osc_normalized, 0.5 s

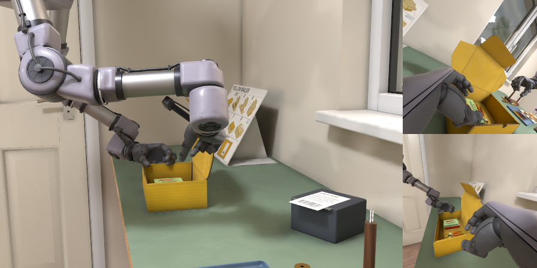R 396 -196 966, -42 45 -79, 43 86 26, 20, tips 15 29 124, 22 64 125, 5 65 125, -11 40 66, -27 37 60. L 300 95 880, 22 -95 -24, -97 -18 -17, 44, tips 19 -17 125, 23 -76 125, 5 -76 125, -11 -40 66, -27 -37 60. Base. Camera 431 -1254 1180, 0 99 -16, 100 0 -1

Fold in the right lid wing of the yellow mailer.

[0.086, 0.022, -0.010, 0.054, 0.130, -0.364, 0.45, 0.001, -0.016, -0.001, -0.001, 0.021, 0.000, 0.000, 0.012, -0.001, 0.000, 0.000, 0.000, 0.000, 0.000, 0.000, 0.000, 0.000, 0.000, 0.000, 0.000, 0.000, -0.05, 0.000, 0.000, 0.000, 0.000, 0.000, 0.000, 0.000, 0.000, 0.000, 0.000, 0.000, 0.000, 0.000, 0.000, 0.000, 0.000, 0.000, 0.000]
